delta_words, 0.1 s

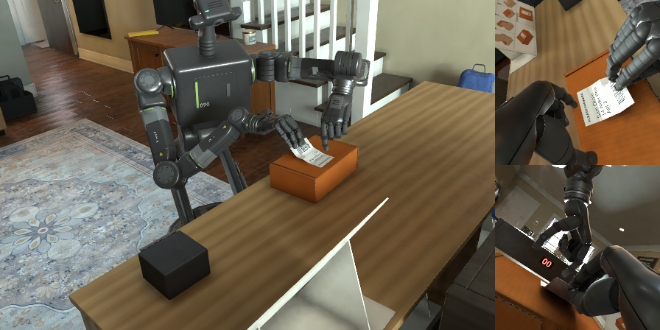R 122 608 1238, 62 59 -53, 45 -81 -38, 0, tips 15 42 124, 21 52 125, 4 52 125, -12 45 120, -28 49 109. L 215 590 1217, 8 99 15, 49 -17 86, 48, tips 15 -3 124, 15 -90 126, 6 -43 75, -10 -40 66, -22 -39 60. Base. Camera 728, -3 48 88, 100 6 0

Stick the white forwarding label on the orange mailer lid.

R left 3 down 13 away 3 tipaway 0t501516494i499488495m500494497r500500500l500500500 L left 4 down 16 cw 1 close 1t500500500i500501499m500500499r500500499l500500499 B500500500
